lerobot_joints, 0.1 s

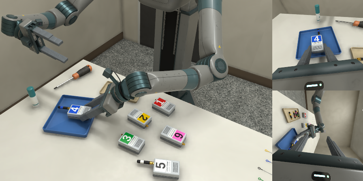R joints 56 13 -28 61 -69 85 31, 713 20 214, -17 97 -16, 17 18 97, 80. L joints 42 33 -34 82 77 -63 140, 759 173 31, 39 -66 -64, -86 -50 -1, 49. Torso joints 675. Camera 1135 745 702, -58 -49 -65, -65 76 0
{"right_j1.pos": 56.0, "right_j2.pos": 12.6, "right_j3.pos": -28.4, "right_j4.pos": 60.6, "right_j5.pos": -69.2, "right_j6.pos": 85.2, "right_j7.pos": 30.6, "right_grip.pos": 62, "left_j1.pos": 42.5, "left_j2.pos": 32.6, "left_j3.pos": -33.7, "left_j4.pos": 82.1, "left_j5.pos": 77.0, "left_j6.pos": -63.4, "left_j7.pos": 140.1, "left_grip.pos": 38, "t1.pos": 675.5}

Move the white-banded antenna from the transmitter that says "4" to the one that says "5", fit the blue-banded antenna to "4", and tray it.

{"right_j1.pos": 56.1, "right_j2.pos": 12.6, "right_j3.pos": -28.4, "right_j4.pos": 60.3, "right_j5.pos": -69.2, "right_j6.pos": 85.2, "right_j7.pos": 30.5, "right_grip.pos": 62, "left_j1.pos": 42.2, "left_j2.pos": 32.4, "left_j3.pos": -33.7, "left_j4.pos": 81.5, "left_j5.pos": 77.1, "left_j6.pos": -63.1, "left_j7.pos": 139.5, "left_grip.pos": 53, "t1.pos": 675.5}
